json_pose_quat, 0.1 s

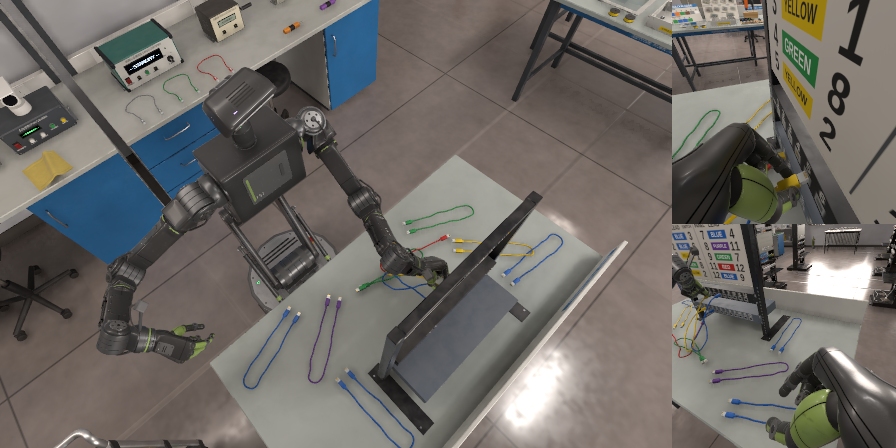R 332 -425 287, -12 63 -77, 98 18 -1, 14, tips 15 26 124, 15 68 125, 7 43 74, -10 41 66, -22 39 59. L 683 185 197, 56 -3 -83, 0 -100 3, 3, tips 16 -34 124, 16 -58 126, 6 -45 62, -10 -43 56, -22 -42 51. Base. Camera 809 -284 1322, -40 29 -87, 67 74 -6
{"right": {"position": [0.332, -0.425, 0.287], "rotation": [0.265, -0.604, -0.720, -0.215], "gripper": 0.014, "thumb": [0.015, 0.026, 0.124], "index": [0.015, 0.068, 0.125], "middle": [0.007, 0.043, 0.074], "ring": [-0.010, 0.041, 0.066], "little": [-0.022, 0.039, 0.059]}, "left": {"position": [0.683, 0.185, 0.197], "rotation": [0.014, 0.956, 0.002, 0.294], "gripper": 0.003, "thumb": [0.016, -0.034, 0.124], "index": [0.016, -0.058, 0.126], "middle": [0.006, -0.045, 0.062], "ring": [-0.010, -0.043, 0.056], "little": [-0.022, -0.042, 0.051]}, "base": [0.000, 0.000, 0.000]}

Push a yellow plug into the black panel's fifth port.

{"right": {"middle": [0.006, 0.043, 0.074], "little": [-0.021, 0.039, 0.059]}, "left": {"position": [0.682, 0.187, 0.195], "gripper": 0.000, "thumb": [0.017, -0.045, 0.120], "index": [0.018, -0.046, 0.122], "little": [-0.021, -0.041, 0.051]}}
